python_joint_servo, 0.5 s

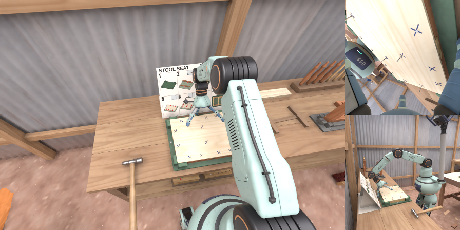R joints 4 61 69 -2 82 57, 464 -44 853, -60 0 -80, 39 -87 -30, 142, tips 0 -109 127, 95 55 129, -95 55 129. Torso joints 309. Base. Head -10 54. Camera 41 198 1551, 58 -10 -81, -17 -99 0
arm.servo_j([0.071, 1.070, 1.196, -0.033, 1.431, 0.996])
arm.gripper.move(0.142)
arm.move_thumb(0.000, -0.109, 0.127)
arm.move_index(0.095, 0.055, 0.129)
arm.move_middle(-0.095, 0.055, 0.129)
torso.move(0.309)
base.move(0.000, 0.000, 0.000)
head.move(-0.170, 0.948)

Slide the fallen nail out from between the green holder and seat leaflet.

arm.servo_j([0.073, 1.045, 1.268, -0.035, 1.321, 0.999])
arm.move_index(0.095, 0.055, 0.128)
